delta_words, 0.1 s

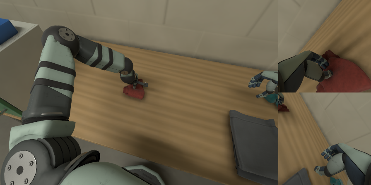R 439 399 293, 0 100 -1, 0 1 100, 36, tips 13 15 104, 18 63 106, 3 63 105, -11 64 102. L -25 615 487, 0 100 -5, -13 -5 -99, 16, tips 12 -24 104, 18 -53 105, 3 -53 105, -11 -53 102. Base. Head 26 54. Camera 652, 0 82 58, 100 0 0

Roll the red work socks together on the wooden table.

R right 0 open 1t500500500i500500500m500500500r500500500 L up 1 away 2 tipaway 1 open 9t500507500i500498500m500497500r500498500 B500500500 E500500
